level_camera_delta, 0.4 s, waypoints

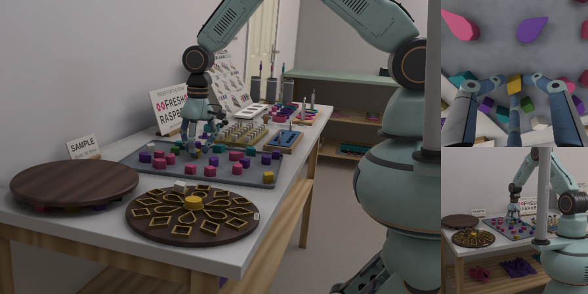R -52 337 1153, 1 100 -1, -95 0 -32, 35, tips 0 -25 147, 22 13 147, -22 12 147. Base. Camera 365, 1 27 96, 100 -5 0

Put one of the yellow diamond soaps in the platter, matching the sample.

R500503500500500500498t500502500i498499500m502499500 B499500500
